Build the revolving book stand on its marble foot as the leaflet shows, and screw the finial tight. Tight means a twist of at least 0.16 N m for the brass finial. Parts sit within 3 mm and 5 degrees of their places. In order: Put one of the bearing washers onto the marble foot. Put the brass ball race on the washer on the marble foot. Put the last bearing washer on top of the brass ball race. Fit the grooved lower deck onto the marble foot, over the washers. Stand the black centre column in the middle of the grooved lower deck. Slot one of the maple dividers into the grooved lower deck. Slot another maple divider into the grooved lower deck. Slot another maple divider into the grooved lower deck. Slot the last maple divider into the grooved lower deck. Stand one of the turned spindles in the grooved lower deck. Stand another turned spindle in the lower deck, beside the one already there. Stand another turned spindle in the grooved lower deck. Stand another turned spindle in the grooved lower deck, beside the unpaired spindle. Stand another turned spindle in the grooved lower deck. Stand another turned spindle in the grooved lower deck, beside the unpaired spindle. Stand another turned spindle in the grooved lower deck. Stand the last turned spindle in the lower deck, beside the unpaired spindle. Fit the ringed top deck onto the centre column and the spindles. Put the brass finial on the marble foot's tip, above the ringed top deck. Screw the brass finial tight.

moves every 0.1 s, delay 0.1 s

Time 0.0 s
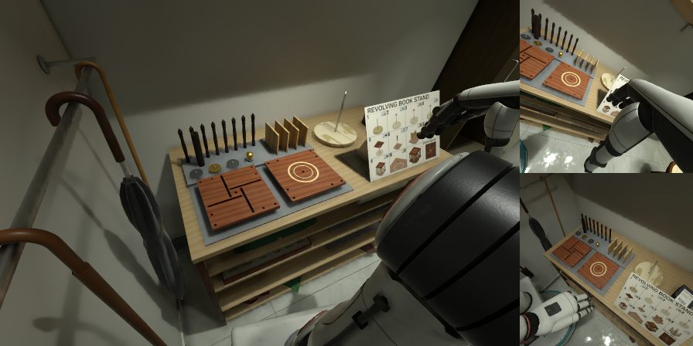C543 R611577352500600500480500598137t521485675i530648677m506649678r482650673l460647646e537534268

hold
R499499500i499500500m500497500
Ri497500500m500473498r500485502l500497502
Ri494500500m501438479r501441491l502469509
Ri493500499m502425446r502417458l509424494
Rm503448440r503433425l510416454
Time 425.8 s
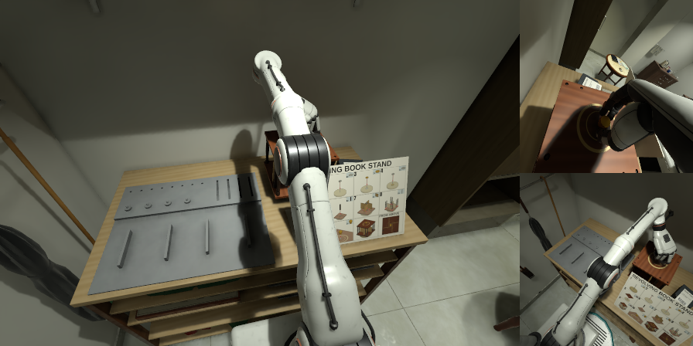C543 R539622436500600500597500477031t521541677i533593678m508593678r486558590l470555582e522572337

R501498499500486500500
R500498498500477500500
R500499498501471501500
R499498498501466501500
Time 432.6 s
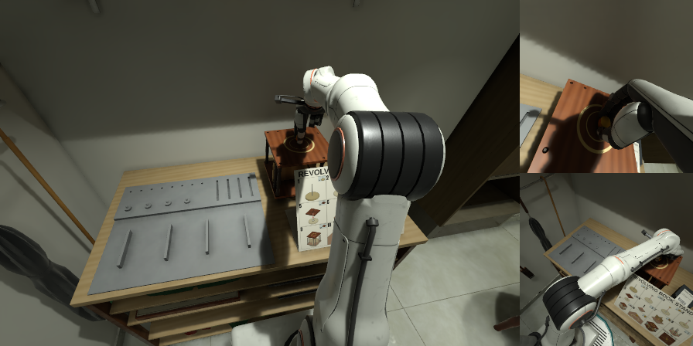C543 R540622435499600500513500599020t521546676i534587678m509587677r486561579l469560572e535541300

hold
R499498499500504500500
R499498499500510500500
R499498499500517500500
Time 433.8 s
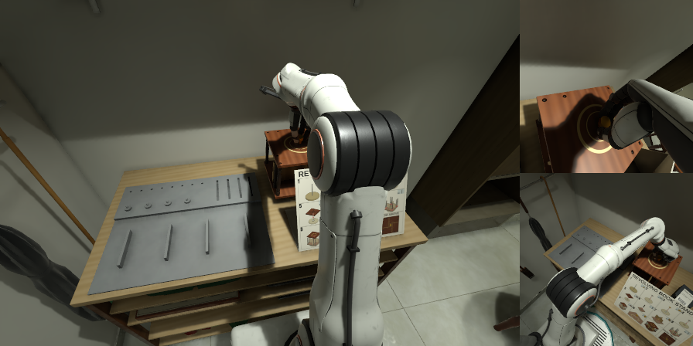C543 R540623435500600501566500575020t520547676i534587678m509587677r486561579l469560572e530543305

R499498500499507500500t506529489i497484494
R499499500500515500500
R499499500500527500500
R499499499499535500500
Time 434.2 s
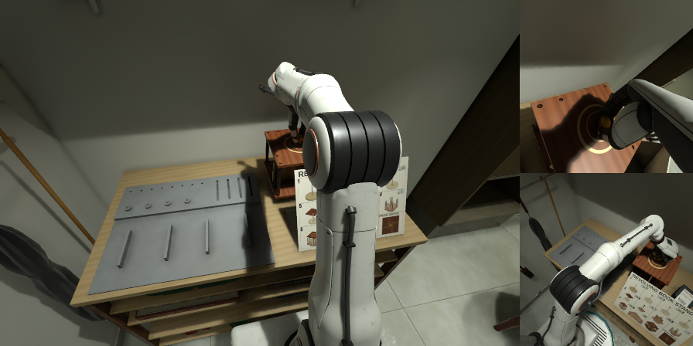C543 R540623435500600501577500564020t520546676i534587678m509587677r486561579l469560572e529545307

R499499499499530500500
R499499499499520500500
R500499499499511500500t511529490
hold
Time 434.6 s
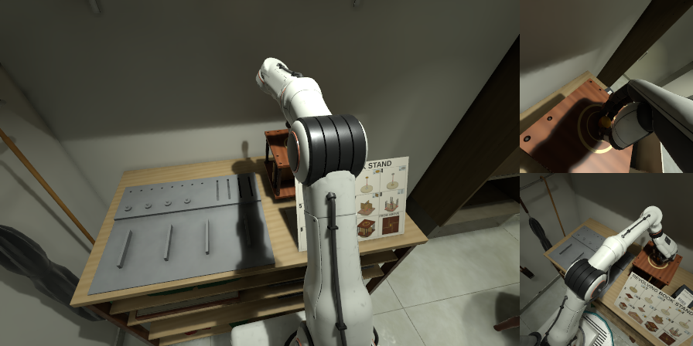C543 R539623436500600501595500531019t516547675i534586677m509589678r486561579l469560572e525551317

Rt513529490
hold
R500498498500502500500
R500498499500505500500t514529490m499485494
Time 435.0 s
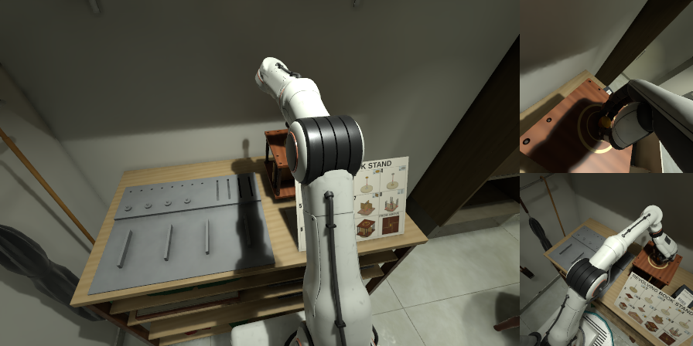C543 R539623436500600500596500529019t516547676i534586677m509588678r486561579l469560572e525553319

R500499499500509500500
R500499499500511500500t515530489
R500499499500511500500
hold
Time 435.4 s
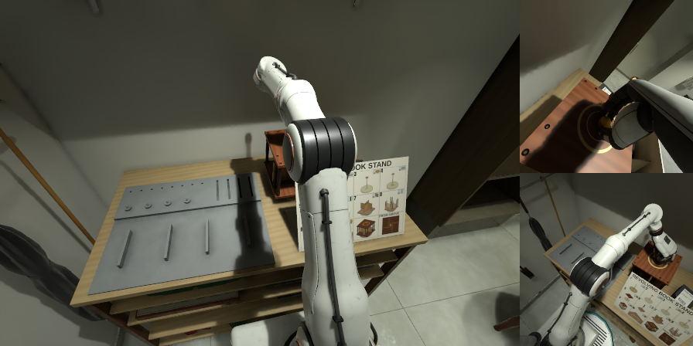C543 R539623436500600501598500518019t516547676i534586677m509588678r486561579l469560572e524555322

R500499499499503500500t516530489i496484495
hold
hold
hold
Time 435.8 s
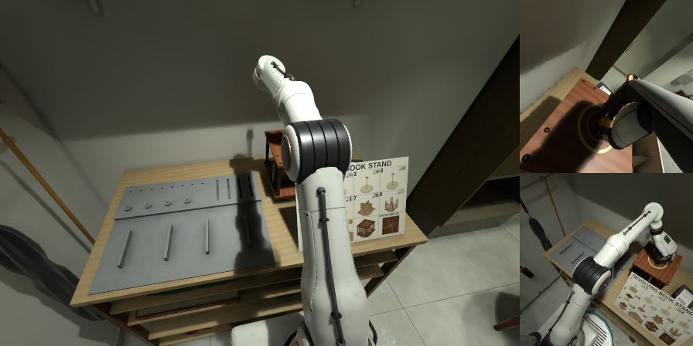C543 R539622436500600500599500514020t519547676i534586678m509589678r486561579l469560572e524557324

Rt507515496i498492497m500492497
Rt499500500i500499500m500499500
Rt500499500i500501500m500501500
Rt500499500i500502500m500501500
Rt500499500i500502500m500502500
Rt500498500i500502500m500503500
Rt501493500i499507500m500506500r500498505l501498504
Rt502494500i499507499l500498504
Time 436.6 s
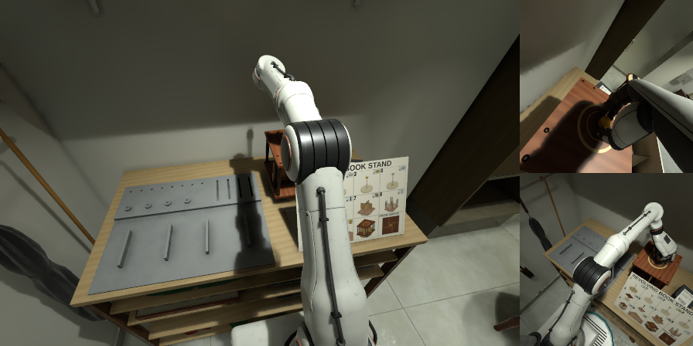C543 R539623436500600500599500513026t519544676i535590678m509592678r486561579l469560572e524557324

Ri499504499m500501499r500498510l501497508
Ri500501500r500498507l500499505
Ri500499501m500499500r500500505l500500504
Rr500500503l500500502
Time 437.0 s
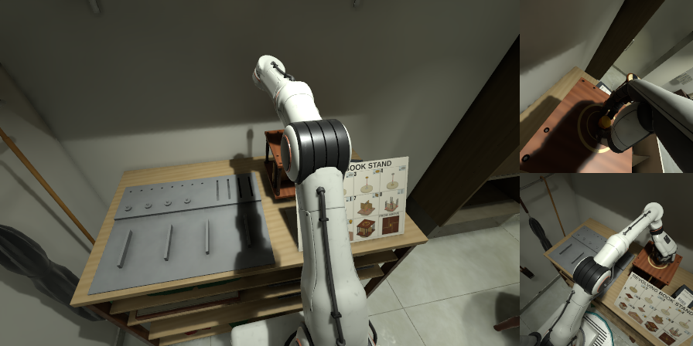C543 R539623436500600500599500513036t521538676i534596677m509595678r486558589l469556580e524557324

Ri500499500r500500503l501500502
Rl501500502
Rr500499502l501500502
hold
Rl500499501
